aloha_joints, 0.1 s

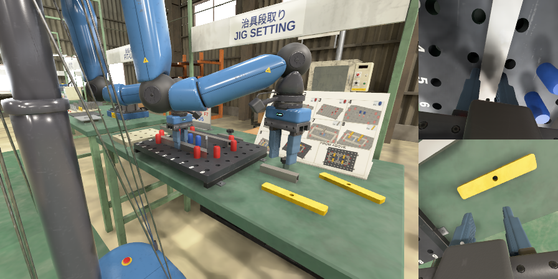R joints 54 -2 111 0 -109 -38, 280 -489 124, 0 0 -100, -27 -96 0, 42. L joints -54 -1 98 0 -98 143, 288 -65 57, 0 1 -100, 100 0 0, 25. Torso joints 796. Base. Camera -186 -675 306, 70 66 -29, 69 -73 0
[-0.937, -0.019, 1.717, -0.004, -1.703, 2.504, 0.26, 0.941, -0.031, 1.942, 0.000, -1.907, -0.671, 0.45, 0.796, 0.000, 0.000, 0.000]

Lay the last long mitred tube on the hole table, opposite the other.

[-0.937, -0.021, 1.719, -0.004, -1.706, 2.504, 0.00, 0.941, -0.032, 1.943, 0.001, -1.907, -0.671, 0.45, 0.796, 0.000, 0.000, 0.000]
